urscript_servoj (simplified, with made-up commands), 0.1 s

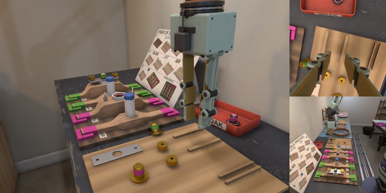R joints 26 42 107 1 29 -32, 711 -323 86, 2 0 -100, 9 -100 0, 41. Torso joints 146. Camera 398 -697 329, 38 85 -37, 90 -42 -3
servoj([0.4469, 0.7415, 1.8759, 0.0201, 0.5029, -0.5596])
rq_move(196)
set_torso([0.146])

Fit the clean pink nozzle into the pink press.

servoj([0.4864, 0.7119, 1.9526, -0.0075, 0.4795, -0.5487])
